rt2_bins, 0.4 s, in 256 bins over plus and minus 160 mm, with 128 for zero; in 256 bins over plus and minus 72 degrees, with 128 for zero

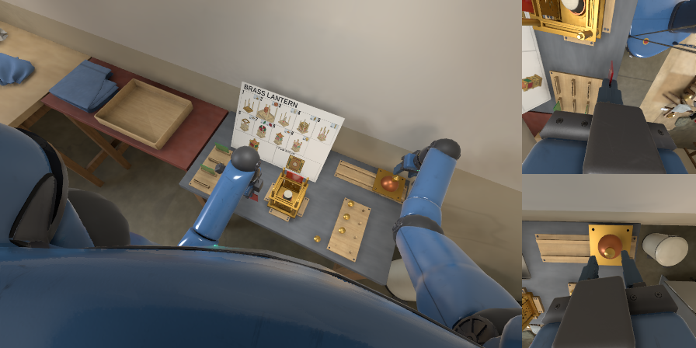R 627 -406 129, 20 0 -98, 0 -100 1, 44. L 379 135 174, 0 0 -100, -98 20 0, 2. Base. Camera 91 16 932, 43 12 -89, 26 -97 0

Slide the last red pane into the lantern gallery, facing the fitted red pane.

0 128 128 128 128 128 128 136 121 58 134 128 128 128 247 128 128 128
